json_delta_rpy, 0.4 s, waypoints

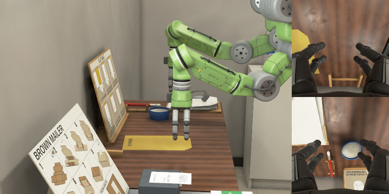R 451 -287 139, 0 -1 -100, 0 100 -1, 90, tips 19 -53 146, 18 53 146, -18 53 147, -18 -53 147. L 403 318 114, 0 0 -100, -1 100 0, 70, tips 18 43 145, 18 -43 145, -18 -43 145, -18 43 145. Base. Camera 359 1881 617, 10 -97 -24, -99 -10 0

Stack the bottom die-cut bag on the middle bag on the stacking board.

{"right": {"position": {"x": 4.7, "y": 14.2, "z": 1.1}, "rotation": {"roll": 0.5, "pitch": -0.1, "yaw": 0.0}, "thumb": {"thumb_x": 0.0, "thumb_y": -0.2, "thumb_z": 0.0}, "index": {"index_x": 0.0, "index_y": 0.3, "index_z": 0.0}, "middle": {"middle_x": 0.0, "middle_y": -0.1, "middle_z": 0.0}, "ring": {"ring_x": 0.0, "ring_y": -0.3, "ring_z": 0.0}}, "left": {"position": {"x": 0.0, "y": -0.6, "z": 0.2}, "rotation": {"roll": -0.1, "pitch": 0.0, "yaw": 0.0}, "thumb": {"thumb_x": 0.0, "thumb_y": 0.1, "thumb_z": 0.3}, "index": {"index_x": 0.0, "index_y": -0.2, "index_z": 0.4}, "middle": {"middle_x": 0.0, "middle_y": 0.7, "middle_z": 0.8}, "ring": {"ring_x": 0.0, "ring_y": -1.0, "ring_z": 0.1}}}
